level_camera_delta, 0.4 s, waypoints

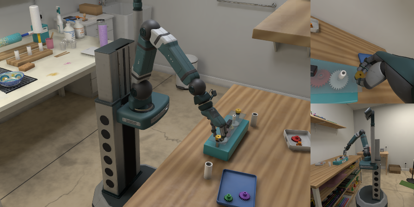R 282 811 1183, 14 99 7, 51 -1 -86, 18, tips 9 30 123, 25 62 125, 6 64 125. Base. Camera 925, 0 48 88, 100 0 0

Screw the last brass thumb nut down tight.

R496500499512535473484t513526491i497489496m500485494 B500500500
